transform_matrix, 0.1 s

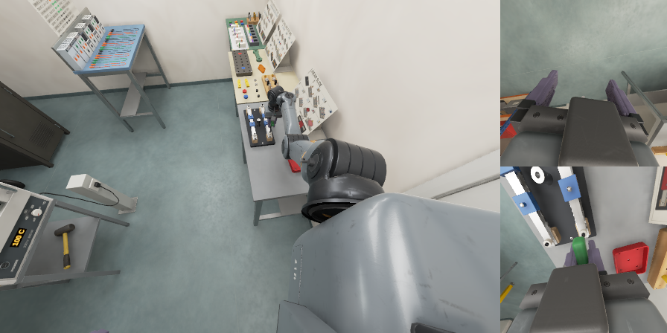R 208 -803 1001, 0 0 -100, -96 -29 0, 20. L 579 275 1051, 0 0 -100, 0 -100 0, 94. Base. Head -77 60. Camera 175 -65 1755, 11 -49 -87, -98 -22 0
right matrix: 0.286 -0.958 0.002 0.208 -0.958 -0.286 -0.002 -0.803 0.003 -0.001 -1.000 1.001; gripper: 0.020
left matrix: 1.000 0.000 0.000 0.579 0.000 -1.000 0.000 0.275 0.000 0.000 -1.000 1.051; gripper: 0.094
base: 0.000 0.000 0.000
head: -1.350 1.050

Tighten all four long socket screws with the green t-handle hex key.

right matrix: 0.286 -0.958 0.000 0.207 -0.958 -0.286 -0.002 -0.802 0.002 0.001 -1.000 1.002; gripper: 0.000
head: -1.349 1.051
